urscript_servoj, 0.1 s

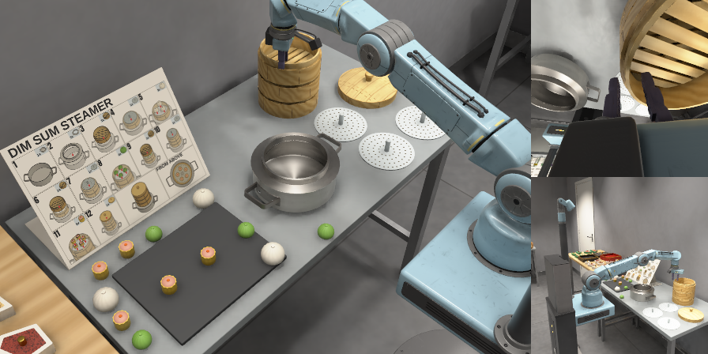R joints 5 69 -1 30 -29 97 -65, 776 -71 188, 0 0 -100, 50 -87 0, 28. Torso joints 535. Base. Camera -120 917 1085, 49 -51 -70, -72 -70 1
servoj([0.0949, 1.2079, -0.0156, 0.5248, -0.4976, 1.6888, -1.1411])
rq_move(156)
set_torso([0.535])
set_base([0.000, 0.000, 0.0000])

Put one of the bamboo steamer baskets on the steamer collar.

servoj([0.0969, 1.2209, -0.0061, 0.5668, -0.4761, 1.6164, -1.1074])
set_base([0.000, 0.000, -0.0001])
